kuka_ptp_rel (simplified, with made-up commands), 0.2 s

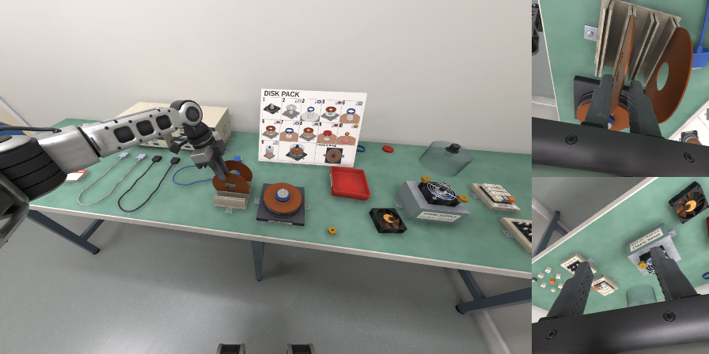R joints 79 125 -65 125 -84 85 -149, 234 -513 304, 26 -14 -96, 48 88 0, 64. L joints 78 32 -85 72 96 -76 -61, 531 138 129, -4 -29 -96, 99 -14 0, 18. Torso joints 460. Base. Head 0 46. Camera 121 0 533, 70 0 -72, 0 -100 0

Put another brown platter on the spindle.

L: PTP_REL {A1 -0.05, A2 0.01, A3 0.01, A4 -0.01, A5 -0.03, A6 0.02, A7 -0.05}
L: GRIP(0.4)
